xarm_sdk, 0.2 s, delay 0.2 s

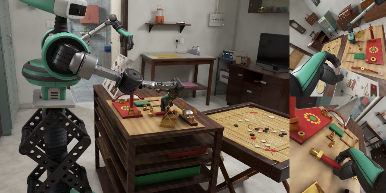R 592 -23 24, 0 0 -100, 3 100 0, 14, tips 15 33 124, 24 62 125, 7 61 125, -10 40 60, -21 39 54. L 475 398 354, 4 -5 -100, -64 77 -7, 28, tips 15 -25 125, 23 -68 125, 7 -68 126, -10 -40 66, -21 -39 60. Base. Camera -61 -1365 563, 35 89 -29, 94 -35 3
right.set_servo_cartesian([592.0, -23.1, 23.9, -179.9, 0.0, 178.4])
right.set_gripper_position(122)
right.move_thumb(15.4, 32.6, 124.2)
right.move_index(23.7, 61.7, 125.1)
right.move_middle(6.6, 61.0, 125.0)
right.move_ring(-9.7, 39.9, 59.9)
right.move_little(-21.0, 39.4, 54.2)
left.set_servo_cartesian([474.8, 397.7, 353.5, -176.0, 0.0, -140.2])
left.set_gripper_position(249)
left.move_thumb(15.4, -25.2, 124.7)
left.move_index(23.3, -68.3, 125.2)
left.move_middle(6.5, -68.3, 125.8)
left.move_ring(-10.0, -40.0, 65.9)
left.move_little(-21.0, -38.8, 59.6)
base.move(0.0, 0.0, 0.0)

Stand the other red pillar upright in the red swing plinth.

right.set_servo_cartesian([592.4, -22.7, 36.1, -179.9, 0.0, 178.4])
right.set_gripper_position(0)
right.move_thumb(16.5, 48.1, 119.1)
right.move_index(22.5, 53.5, 122.4)
right.move_middle(6.0, 52.3, 121.2)
right.move_ring(-9.7, 41.0, 56.9)
right.move_little(-21.0, 40.4, 52.2)
left.set_servo_cartesian([474.7, 397.7, 353.6, -176.0, 0.0, -140.2])
left.set_gripper_position(246)
left.move_thumb(15.2, -25.4, 124.7)
left.move_index(23.3, -68.4, 125.2)
left.move_middle(6.5, -68.4, 125.8)
left.move_ring(-10.1, -39.9, 65.9)
left.move_little(-20.6, -38.9, 59.6)
base.move(0.1, -0.2, 0.0)
